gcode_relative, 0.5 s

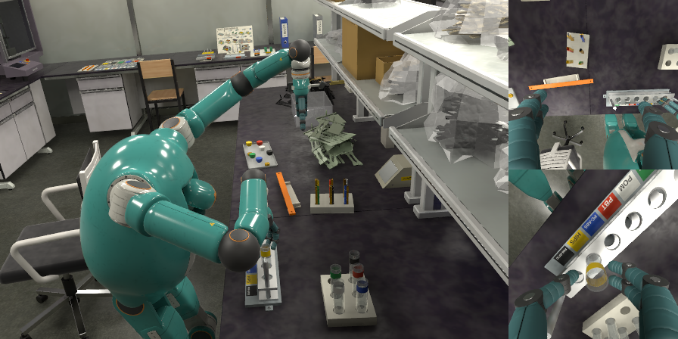R 345 -83 922, 4 3 -100, 62 79 5, 42, tips 0 -30 145, 12 29 147, -12 29 146. L 479 288 1202, 0 -1 -100, 0 -100 1, 126, tips 0 75 145, 12 -74 147, -12 -74 147. Base. Camera 465 -1198 1702, -10 90 -42, 99 8 -8

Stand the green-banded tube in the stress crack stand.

T1 G91 G1 X33.6 Y-16.3 Z48.3 A-0.6 B0.2 C0.0 S41.6
